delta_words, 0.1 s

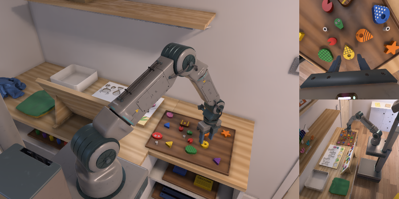R 305 807 762, 1 100 0, 89 -1 46, 51. Base. Camera 861, 1 59 80, 100 -2 0

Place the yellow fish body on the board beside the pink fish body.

R down 3 tipaway 0 B500500500
